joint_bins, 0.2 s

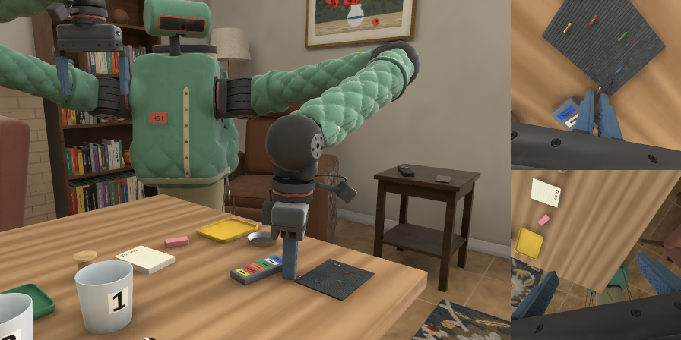R joints 110 34 -85 112 -69 98 -100, 640 -36 304, 0 0 -100, 0 -100 0, 110. L joints 106 49 -119 92 101 -73 -62, 848 350 12, 0 -2 -100, 98 -19 0, 8. Torso joints 504. Camera 1423 307 297, -98 -2 -20, -2 100 0

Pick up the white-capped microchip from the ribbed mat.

128 128 128 128 128 128 128 255 127 128 130 129 126 126 110 21 128
